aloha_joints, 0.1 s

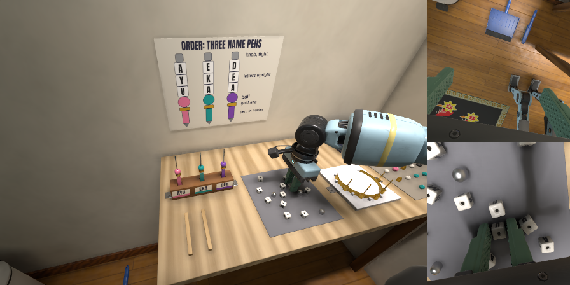R joints 127 66 -105 102 90 -79 -44, 499 -388 19, -1 0 -100, 99 -16 -1, 21. L joints -1 125 42 98 119 -89 30, 489 381 245, 0 0 -100, 0 -100 0, 110. Torso joints 329. Base. Head -18 36. Camera 222 -27 465, 77 -25 -59, -31 -95 0
[-0.015, 2.184, 0.738, 1.716, 2.076, -1.555, 0.525, 1.00, 2.215, 1.144, -1.836, 1.788, 1.566, -1.384, -0.774, 0.19, 0.329, 0.000, 0.000, 0.000, -0.315, 0.630]

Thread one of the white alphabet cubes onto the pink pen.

[-0.015, 2.184, 0.738, 1.716, 2.076, -1.556, 0.525, 1.00, 2.215, 1.145, -1.836, 1.788, 1.566, -1.384, -0.773, 0.19, 0.329, 0.000, 0.000, 0.000, -0.314, 0.630]
